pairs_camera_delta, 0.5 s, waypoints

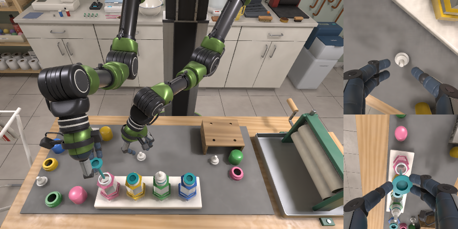R -212 134 529, -1 66 75, -21 -74 64, 28, tips 0 -22 145, 12 23 146, -12 24 146. L -125 134 752, 3 64 77, -86 41 -31, 37, tips 0 28 145, 12 -27 146, -12 -27 146. Base. Camera 734, 2 -66 -75

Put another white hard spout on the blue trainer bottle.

R: position x=-6 y=+26 z=+30 grip=-14 thumb thumb_x=+0 thumb_y=+6 thumb_z=-1 index index_x=+0 index_y=-5 index_z=-1 middle middle_x=+0 middle_y=-6 middle_z=-1 | L: position x=-2 y=+20 z=+22 rotation rx=+0.1 ry=-0.7 rz=-0.1 grip=-1 thumb thumb_x=+0 thumb_y=+0 thumb_z=+0 index index_x=+0 index_y=+0 index_z=+0 middle middle_x=+0 middle_y=+0 middle_z=+0 | base forward=+0 left=+0 turn_left=+0.0
